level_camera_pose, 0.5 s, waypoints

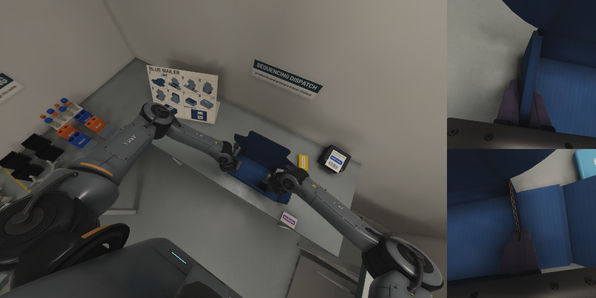R 252 806 151, 14 96 24, 85 0 -52, 2. L 69 841 281, 23 90 38, 86 0 -51, 13. Base. Camera 1666, 0 92 39, 100 0 0
R563701288514596524585500448002 L517710320523590538586500449013 B500500500

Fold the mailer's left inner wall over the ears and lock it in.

R567693284511598517585500448039 L518711320524588540586500448010
